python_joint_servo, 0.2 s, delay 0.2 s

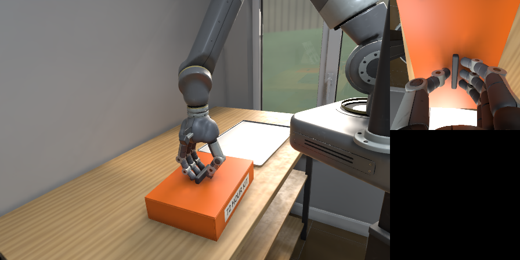R joints -31 29 23 126 -33 33 29, 324 331 100, 1 0 -100, 81 58 0, 21, tips 0 -23 176, 30 21 178, 0 21 178, -30 21 178. Torso joints 860. Base. Camera -290 608 484, 86 -37 -35, -42 -90 -9
arm.servo_j([-0.546, 0.511, 0.398, 2.207, -0.570, 0.571, 0.507])
arm.gripper.move(0.021)
arm.move_thumb(0.000, -0.023, 0.176)
arm.move_index(0.030, 0.021, 0.178)
arm.move_middle(0.000, 0.021, 0.178)
arm.move_ring(-0.030, 0.021, 0.178)
torso.move(0.860)
base.move(0.000, 0.000, 0.000)

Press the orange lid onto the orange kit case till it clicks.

arm.servo_j([-0.472, 0.390, 0.479, 2.201, -0.503, 0.711, 0.378])
arm.gripper.move(0.027)
arm.move_thumb(0.000, -0.026, 0.176)
arm.move_index(0.030, 0.024, 0.178)
arm.move_middle(0.000, 0.024, 0.178)
arm.move_ring(-0.030, 0.024, 0.178)
